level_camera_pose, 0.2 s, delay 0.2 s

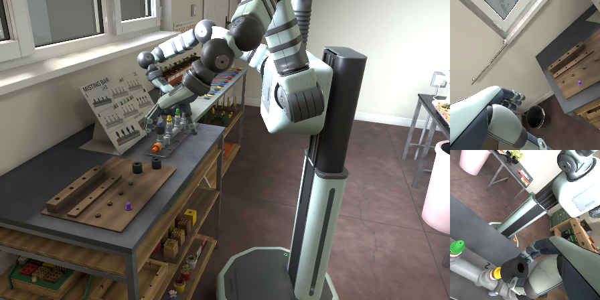R -215 487 1434, 0 100 0, 87 0 -50, 28, tips 13 17 104, 20 59 105, 5 57 105, -9 36 47. L -105 319 761, 0 100 0, 100 0 6, 81, tips 13 10 103, 18 -89 104, 3 -89 105, -11 -90 102. Base. Camera 662, 2 43 90, 100 -5 0
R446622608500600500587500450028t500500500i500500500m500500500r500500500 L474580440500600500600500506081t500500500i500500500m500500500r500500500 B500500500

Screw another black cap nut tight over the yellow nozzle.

R447622609500600500586500450013t501514497i499492498m500494498r500499500 L474579441500600500600500506081
